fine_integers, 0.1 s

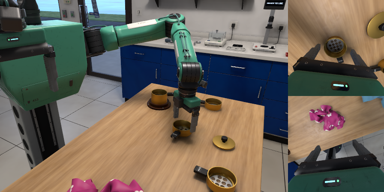R 488 -213 329, 0 0 -100, 0 -100 0, 110. L 560 304 49, 0 -1 -100, 92 -39 0, 104. Base. Camera 900 -332 497, -59 68 -43, 75 66 0
48841,-21318,32910,31409,-1,-39,11000,55964,30382,4912,26183,17266,-101,10392,0,0,0

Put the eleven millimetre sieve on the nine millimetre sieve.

48839,-21336,32910,31411,-1,-46,11000,55932,30552,4415,26186,17268,-117,10388,-7,-4,0
